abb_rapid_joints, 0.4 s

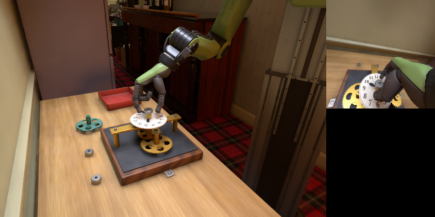R joints -11 24 119 -74 66, 438 -294 138, 21 19 -96, 67 -74 0, 25, tips 15 19 124, 15 74 125, 7 43 74, -10 40 66. Torso joints 819. Base. Camera 848 127 430, -67 -59 -44, -67 75 1
MoveAbsJ [-11.0,24.3,118.8,-73.9,65.5], vmax, fine, tool0;
g_MoveTo 24.9;
Set_thumb [14.7,18.9,123.9];
Set_index [15.1,74.2,125.1];
Set_middle [6.6,43.5,73.7];
Set_ring [-9.8,40.4,65.8];
Set_torso [818.7];
Set_base [0.0,0.0,0.0];

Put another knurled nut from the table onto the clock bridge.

MoveAbsJ [-8.2,24.9,120.9,-80.0,66.3], vmax, fine, tool0;
g_MoveTo 25.0;
Set_thumb [14.7,18.8,124.0];
Set_index [15.0,74.2,125.1];
Set_middle [6.6,43.7,73.8];
Set_ring [-9.8,40.4,65.9];
